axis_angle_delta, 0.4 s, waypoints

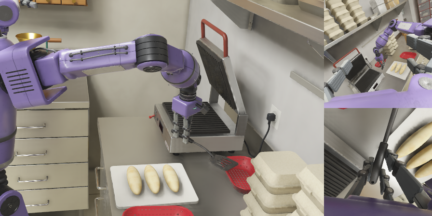R 487 -489 157, 8 2 -100, -97 25 -7, 22. L 334 89 637, 1 -100 -7, -97 0 -25, 128. Camera -760 -1120 880, 79 47 -40, 54 -84 8

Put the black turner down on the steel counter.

right position: 2.6 -7.6 -8.5; rotation: -0.01 0.15 -0.99 23.6; gripper: 0.0
left position: 0.0 0.0 0.0; rotation: -0.51 -0.04 -0.86 0.1
